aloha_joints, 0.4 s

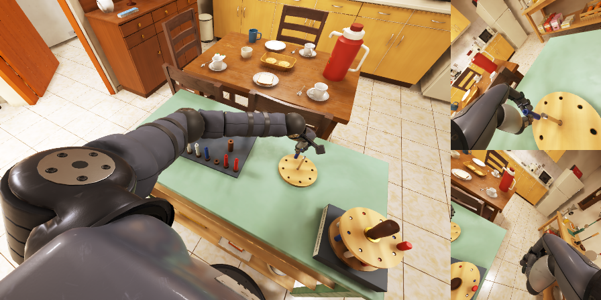R joints -25 131 31 113 94 -50 53, 530 -275 405, 0 0 -100, 100 0 0, 0, tips 21 44 80, 18 48 125, 6 44 75, -10 40 66, -23 39 60. L joints 57 26 -73 75 37 -52 39, 656 107 70, 3 2 -100, -96 28 -2, 7, tips 15 -36 124, 24 -56 125, 7 -60 125, -10 -43 56, -22 -41 51. Torso joints 829. Base. Head 39 52. Camera 109 47 672, 47 38 -79, 63 -78 0
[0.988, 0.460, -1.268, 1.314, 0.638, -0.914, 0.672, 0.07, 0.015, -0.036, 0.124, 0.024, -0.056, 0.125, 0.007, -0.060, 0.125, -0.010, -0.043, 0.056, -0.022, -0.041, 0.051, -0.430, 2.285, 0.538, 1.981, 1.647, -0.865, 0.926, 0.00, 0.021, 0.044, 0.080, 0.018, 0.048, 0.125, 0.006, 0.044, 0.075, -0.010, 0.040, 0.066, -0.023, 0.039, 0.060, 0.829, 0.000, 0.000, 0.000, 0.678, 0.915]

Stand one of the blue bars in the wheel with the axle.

[1.009, 0.473, -1.265, 1.343, 0.656, -0.942, 0.672, 0.17, 0.015, -0.030, 0.124, 0.024, -0.063, 0.125, 0.007, -0.065, 0.126, -0.010, -0.042, 0.056, -0.021, -0.041, 0.052, -0.431, 2.285, 0.537, 1.982, 1.645, -0.864, 0.928, 0.00, 0.021, 0.044, 0.080, 0.017, 0.048, 0.124, 0.006, 0.043, 0.075, -0.010, 0.041, 0.067, -0.022, 0.038, 0.060, 0.829, 0.000, 0.000, 0.000, 0.677, 0.915]
